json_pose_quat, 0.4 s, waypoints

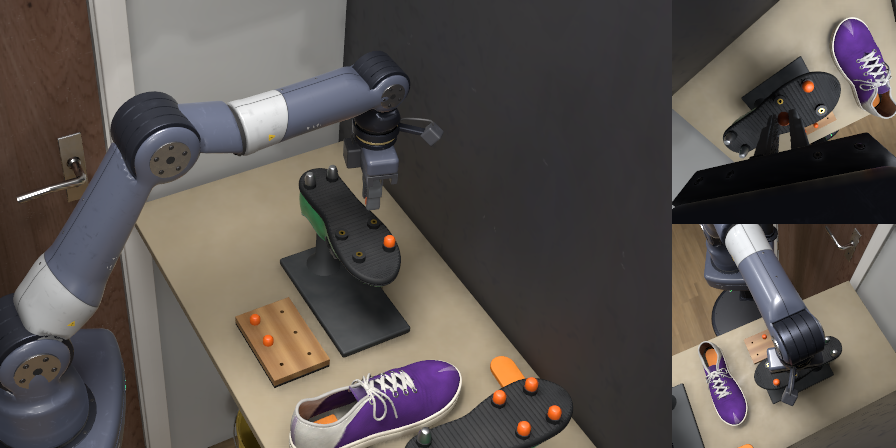R 570 237 258, 1 1 -100, 13 -99 0, 16. Camera 377 -1030 1442, 8 71 -70, 100 -7 4
{"arm": {"position": [0.570, 0.237, 0.258], "rotation": [0.002, -0.998, -0.067, -0.007], "gripper": 0.016}}

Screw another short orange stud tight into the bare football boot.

{"arm": {"position": [0.578, 0.242, 0.241], "rotation": [0.000, -0.994, -0.106, 0.000], "gripper": 0.000}}
